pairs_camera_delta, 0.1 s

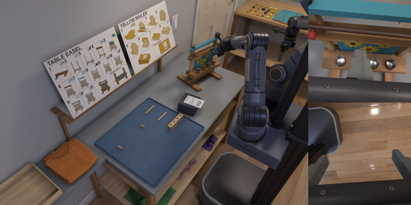R 822 -301 1597, 0 73 69, 62 -54 57, 110. L 364 -326 1658, -45 11 89, 79 -42 45, 0. Base. Camera 1159, 0 -73 -69

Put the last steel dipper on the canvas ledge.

R: position x=+0 y=+0 z=+0 | L: position x=+7 y=-37 z=+0 rotation rx=+4.9 ry=-2.7 rz=+2.9
